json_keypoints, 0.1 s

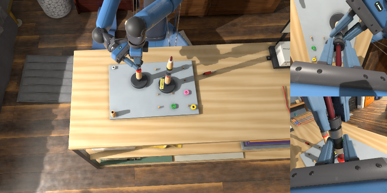R 532 -139 190, 64 75 -17, 76 -65 0, 23. L 532 -139 249, 0 0 -100, -99 14 0, 25. Base. Camera 1129 -135 1290, -37 2 -93, 5 100 0
{"right": {"points": [455.3, -228.7, 210.1, 515.2, -124.5, 189.4, 548.3, -152.6, 189.6]}, "left": {"points": [532.0, -139.6, 368.8, 509.3, -136.1, 248.8, 554.3, -142.2, 248.7]}, "base": [0.0, 0.0, 0.000]}

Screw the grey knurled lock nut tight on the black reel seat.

{"right": {"points": [455.3, -228.6, 210.2, 524.0, -131.9, 189.8, 539.3, -144.8, 189.8]}, "left": {"points": [532.2, -138.7, 368.5, 524.2, -132.2, 248.5, 540.1, -144.3, 248.5]}, "base": [0.1, 0.0, 0.000]}
